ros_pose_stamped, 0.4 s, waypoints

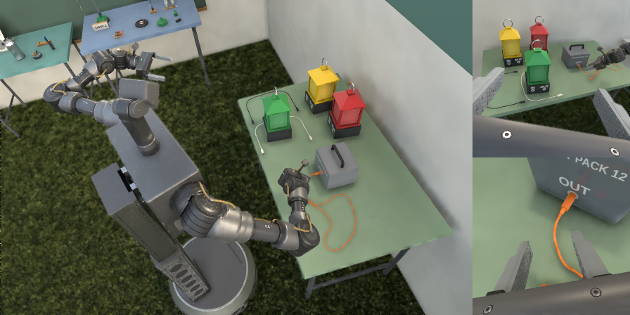R 607 -134 83, 63 19 -75, 34 -94 4, 50. L 314 505 516, 72 -63 -29, -68 -72 -13, 110. Base. Camera 12 -708 1374, 25 54 -80, 82 -56 -13
right_pose: {position: {x: 0.6072, y: -0.1336, z: 0.0829}, orientation: {x: -0.921, y: -0.167, z: -0.350, w: 0.040}}
right_gripper: {position: 0.0496}
left_pose: {position: {x: 0.3142, y: 0.5046, z: 0.5163}, orientation: {x: 0.731, y: -0.333, z: 0.571, w: 0.169}}
left_gripper: {position: 0.1100}
base: {forward: 0.0000, left: 0.0000, turn_left: 0.000}

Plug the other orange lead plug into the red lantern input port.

right_pose: {position: {x: 0.5867, y: -0.1380, z: 0.0796}, orientation: {x: -0.864, y: -0.377, z: -0.316, w: 0.111}}
left_pose: {position: {x: 0.3140, y: 0.5047, z: 0.5163}, orientation: {x: 0.731, y: -0.333, z: 0.571, w: 0.169}}
